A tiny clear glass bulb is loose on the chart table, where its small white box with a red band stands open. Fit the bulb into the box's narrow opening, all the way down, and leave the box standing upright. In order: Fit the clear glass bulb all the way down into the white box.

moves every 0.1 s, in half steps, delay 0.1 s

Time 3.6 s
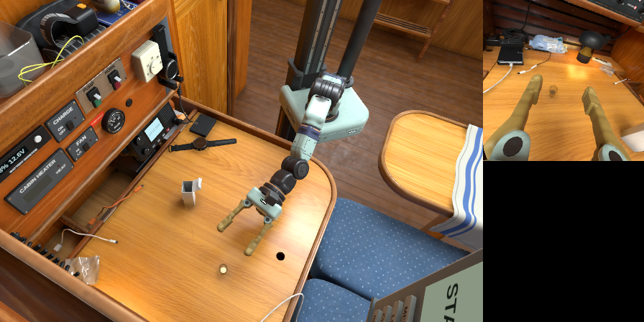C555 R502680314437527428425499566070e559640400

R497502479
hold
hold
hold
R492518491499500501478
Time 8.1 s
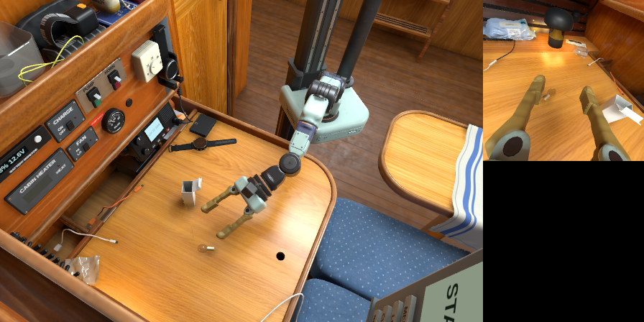C555 R489681327423540451446499584062e557642399

R512530483505484490500
R507518490503488494500
R504508496502494496500
hold
hold
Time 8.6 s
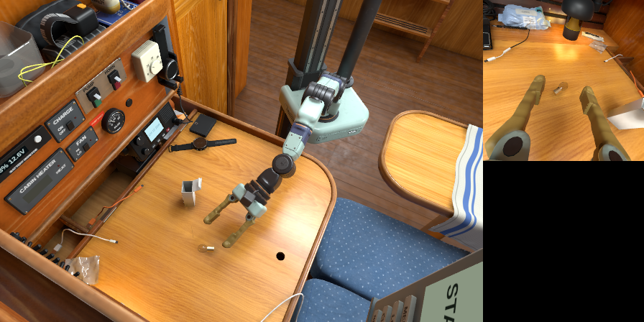C555 R492687324431547444437500578062e555643399

hold
R492516494500500500490
R482534487
R477546481
R477546481
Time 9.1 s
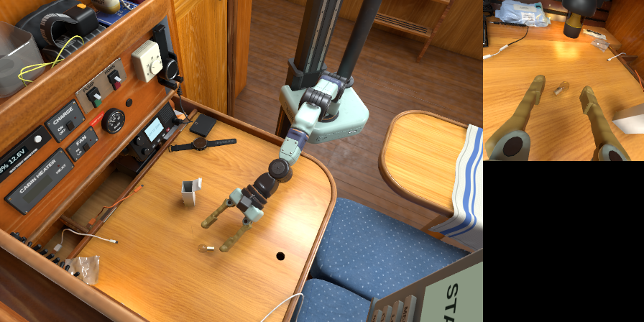C555 R489691322431547445437500578062e554647398

R481536485
R485526490
R490516493500498500500
R496510496
R499506499
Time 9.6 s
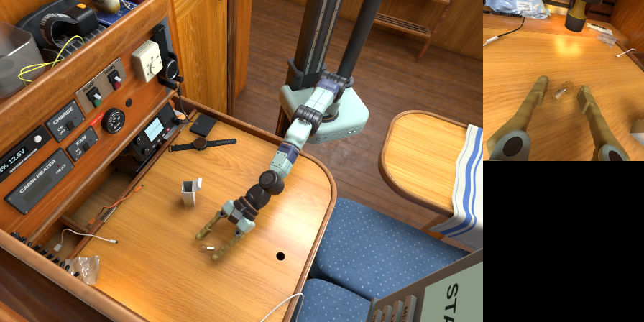C555 R485699319432547444437500578052e551660395

hold
hold
R500500500500500500487
hold
hold
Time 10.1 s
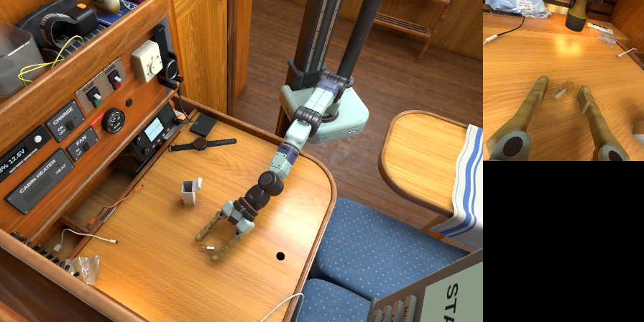C555 R485700319432547444437500577052e551661395

hold
hold
hold
R500498500500500500495
hold
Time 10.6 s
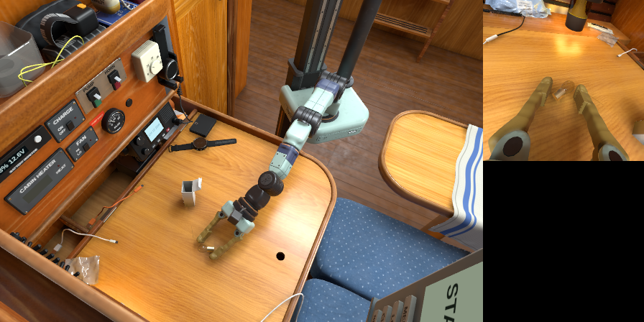C555 R485700319432547444437500577035e551661395

hold
hold
R500500500500500500495
hold
hold
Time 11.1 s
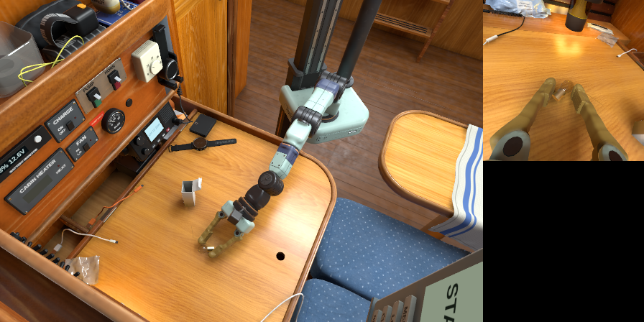C555 R485700319432547444437500577029e551661395

hold
hold
hold
R500500500500500500496
hold
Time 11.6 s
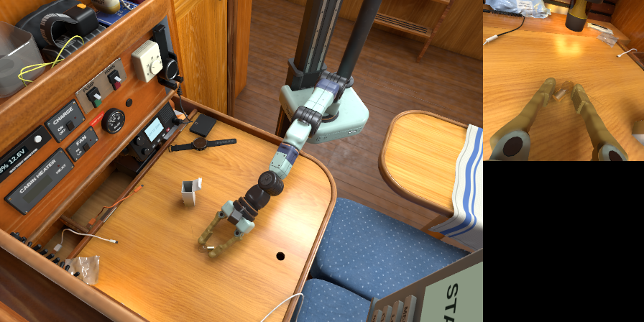C555 R485700319432547444437500577029e551661395

hold
hold
hold
hold
R500500500500500500495
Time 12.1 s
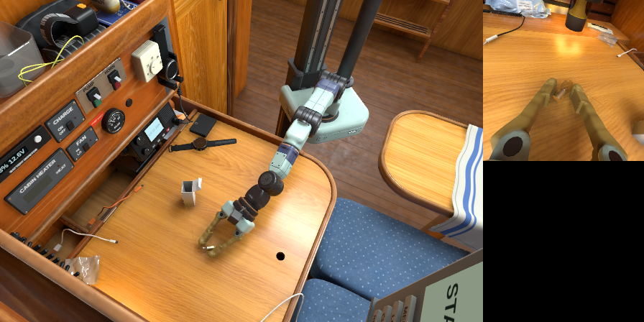C555 R485700319432547444437500577025e551661395

hold
hold
hold
R500500500500500500496
hold
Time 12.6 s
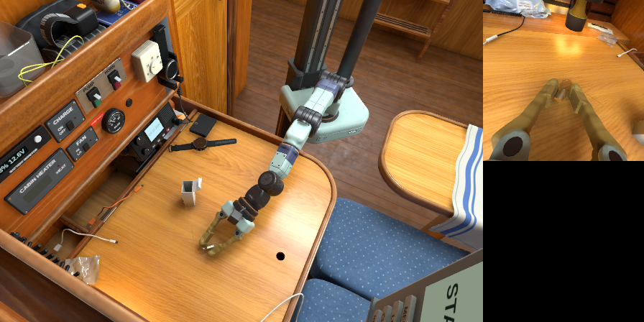C555 R485700319432547444437500577016e551661395

hold
hold
R500500500500500500495
hold
hold
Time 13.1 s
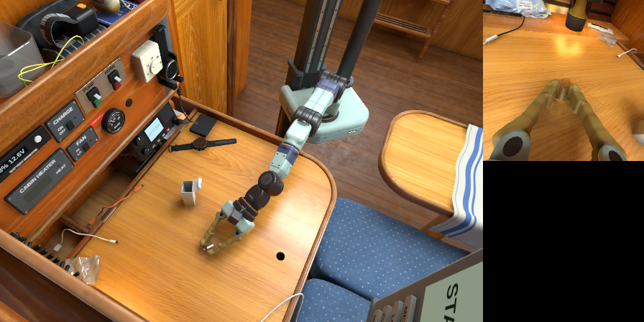C555 R485700319432547444437500577014e551661395

hold
hold
hold
R500500500500500500510
R500500500500500500506
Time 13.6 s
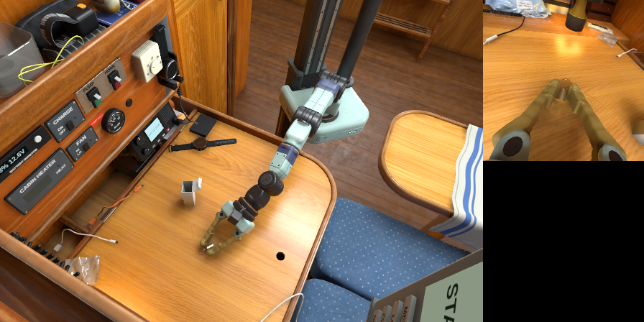C555 R485700319432547444437500577014e551661395

hold
hold
hold
hold
R501500501500504500500
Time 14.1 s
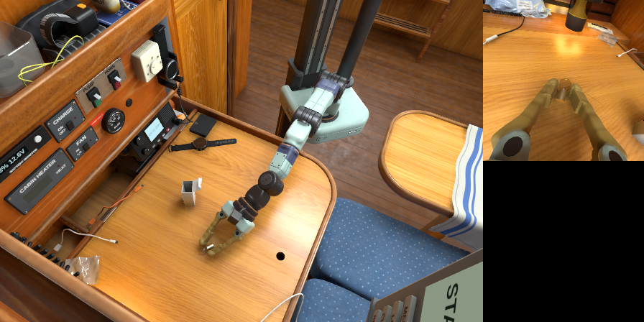C555 R485700318432547444437500577020e551661395

R504500502500508500500
R506500503500512500500
R507500504500512500500
R507500504500510500500
hold
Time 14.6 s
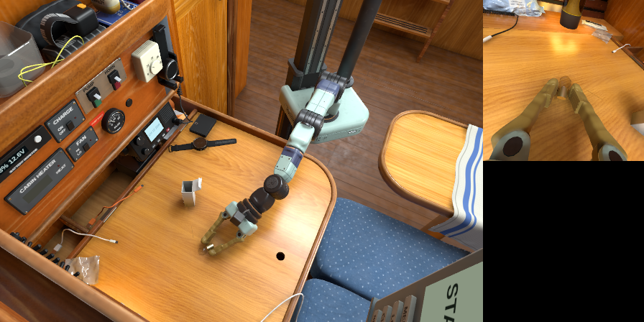C555 R486700319427547450443500582020e552662393

hold
hold
R500500500500500500490
hold
hold
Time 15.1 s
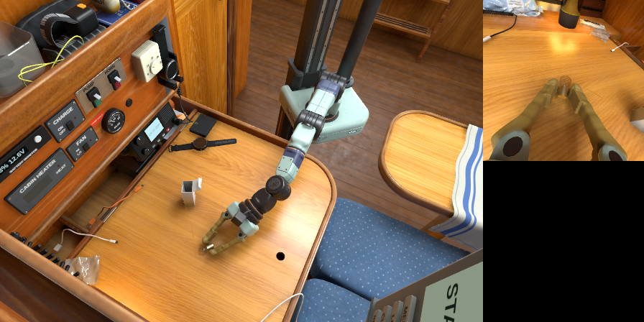C555 R487700319427547451445500583020e553663393

hold
hold
hold
hold
hold
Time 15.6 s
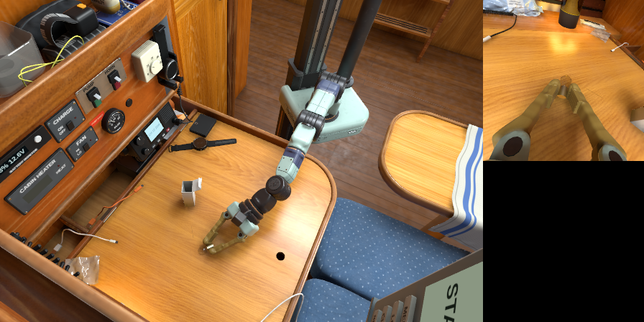C555 R487700319427547451445500583014e553663393

R499496501
R500486500e500488500
R500472500e500474497
R500458500e500462500
R500454500e500460500
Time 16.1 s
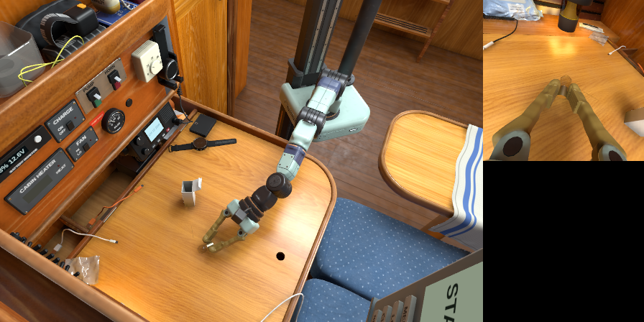C555 R487695319427547451445500583014e553660393

R500458500e500462500
R500460500e500462500
R500464500e500464500
R500466500e500466500
R500466500e500466500
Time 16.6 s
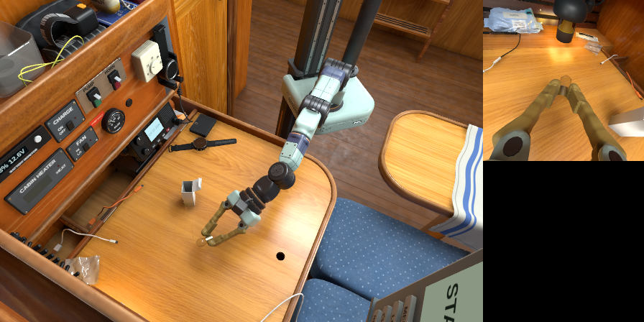C555 R487684319427547451445500583014e553649393

R500466500e500466500
R500466500e500466500
R500466500e500466500
R500466500e500466500
R500466500e500466500
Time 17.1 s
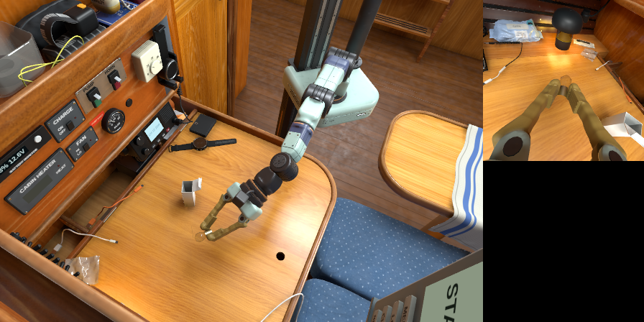C555 R487675319427547451445500583014e553640393

R500470500e500468500
R500480500e499474499
hold
hold
R500500500
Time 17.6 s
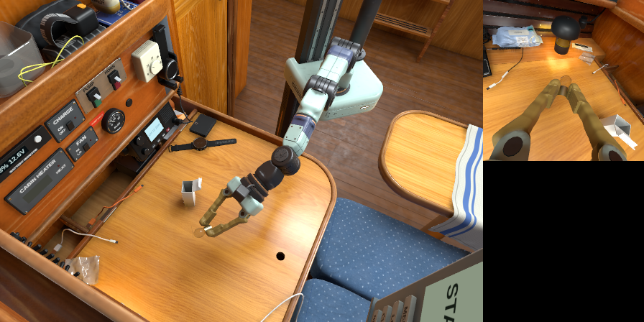C555 R487670319427547451445500583014e553633393

hold
hold
R497498506490510493500
R497498511479520484500
R494498517468530475500
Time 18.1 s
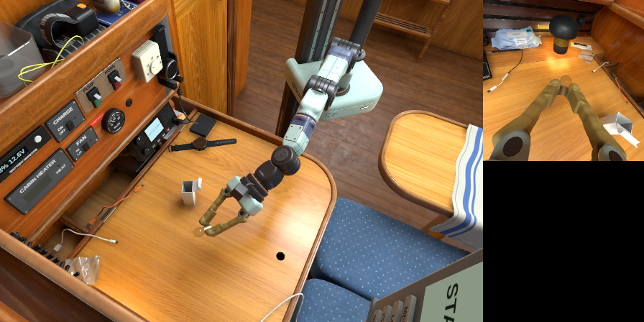C555 R486670320426548452449507586014e553633393

R492496521460538469500
R492496524456542467500
R493498525455544466500
R492498524453546467500
R494498522453546467500
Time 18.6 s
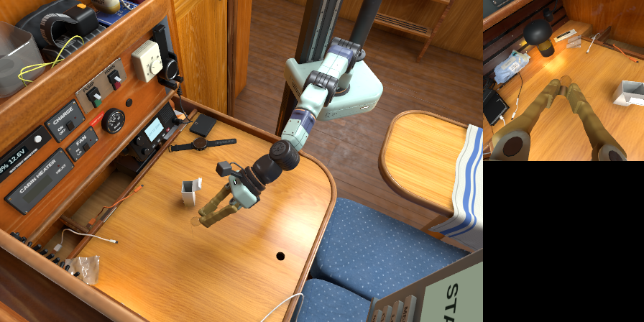C555 R484669326425553460490550586014e552630394

R495498524453546467500
R493496525453546467500
R491496525452546469500
R492498524453548470500
R492496524454548469500
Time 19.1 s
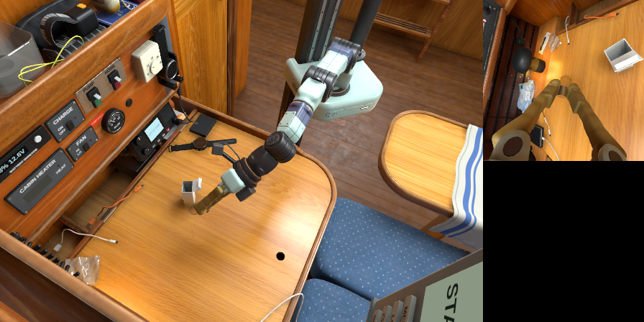C555 R482668332427560467540577550014e551628395

R493496525454548469500
R493496525453548470500
R495498524454550472500
R494498522456550470500
R492498524456550470500
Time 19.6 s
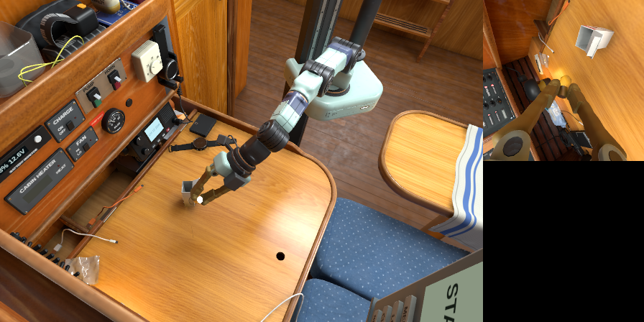C555 R480667338431567472572569491014e549625397

R493498525457550472500
R493498525457550472500
R495498524457552472500
R494498522457552472500
R494498522459552470500
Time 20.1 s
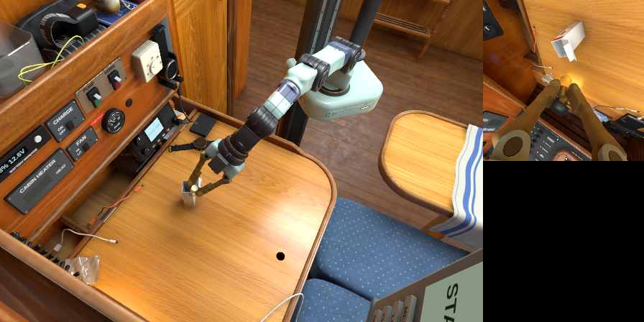C555 R479667345438575475568533434014e546623400

R492496524459552470500
R494496522461550473500
R495498521466546475500
R497500517474534481500
R498498510482522487500
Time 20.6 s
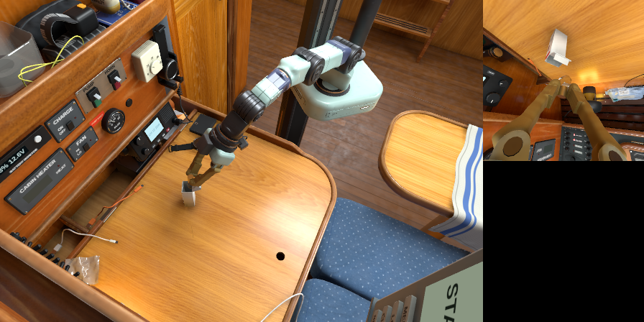C555 R477666351447580473534491406014e543622403

R498498504493512493500
hold
R500502500500500500500
hold
hold
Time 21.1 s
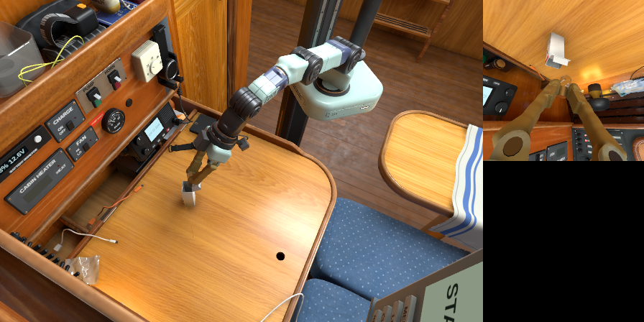C555 R476666351449581473526484405014e542622404

R488508514500498500500
R476520525499496499500
R477532522497494500500
R487540512
R496540504500498500500
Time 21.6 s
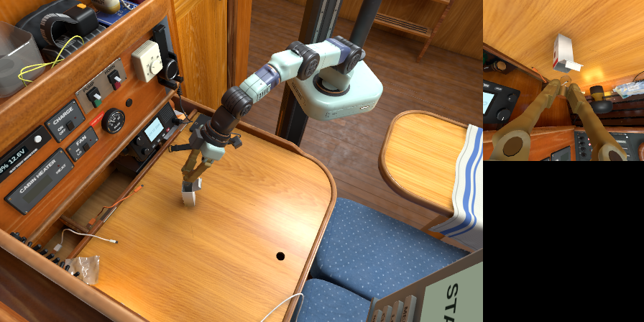C555 R472671355450581470529483406014e540621407

R501534501
R501526501
R500518500
R500510500
hold
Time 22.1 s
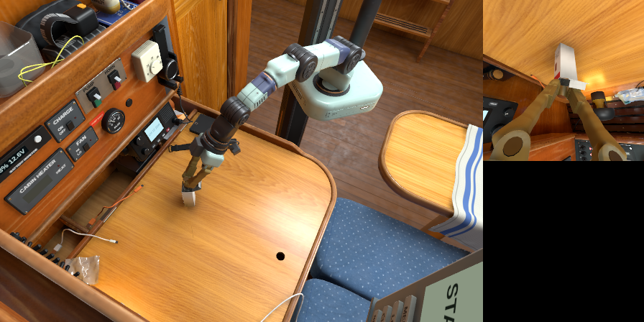C555 R472679356450581470529483406014e539622407

hold
hold
R500500500500500500510
R500500500500500500507
hold
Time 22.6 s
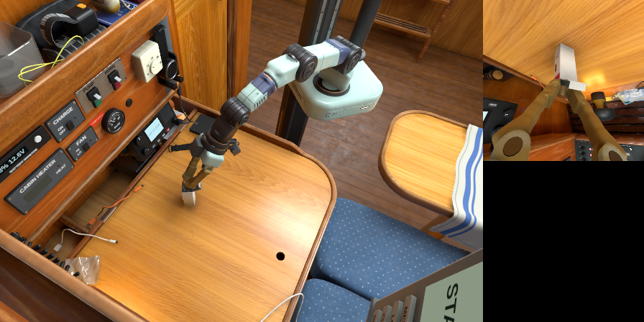C555 R472679356450581470529483406014e539622407

hold
hold
hold
R501488501
R504464502
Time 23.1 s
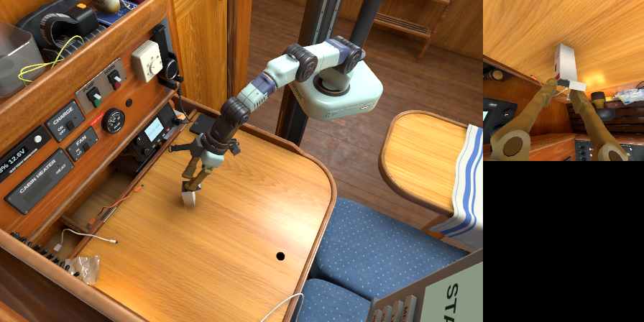C555 R472679356450581470529483406024e539622407

R515444505
R534432510
R542440513500500500539
R539460510
R527480508
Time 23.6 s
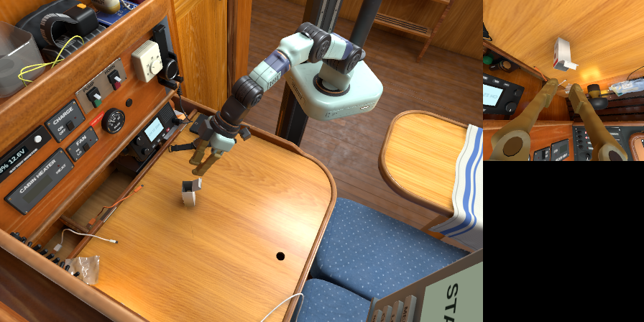C555 R479664358450581470529483406021e544610410

R511494503
R503500500
hold
hold
hold
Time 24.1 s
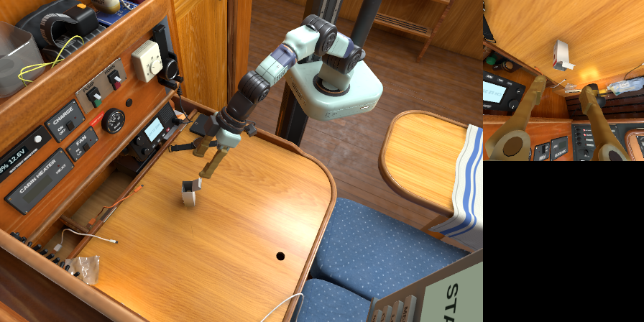C555 R482663358450581470529483406060e547606411

hold
hold
hold
hold
hold
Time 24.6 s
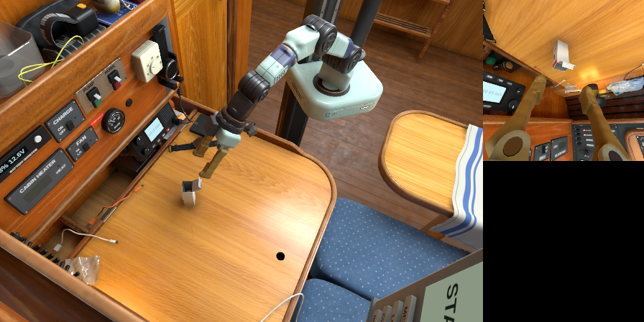C555 R482663358450581470529483406060e547607411

hold
hold
hold
hold
hold
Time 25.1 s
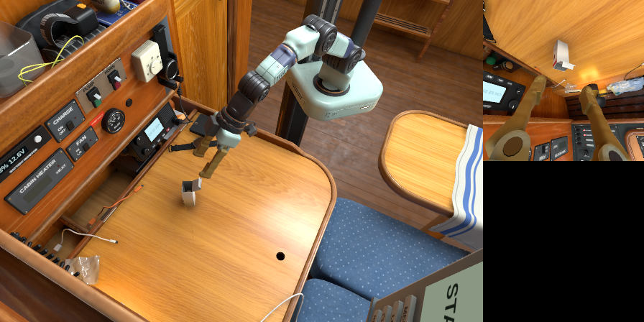C555 R482663358450581470529483406060e547607411

hold
hold
hold
hold
hold
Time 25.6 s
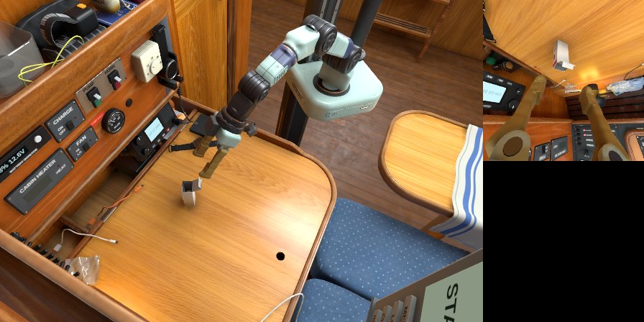C555 R482663358450581470529483406060e547607411

done
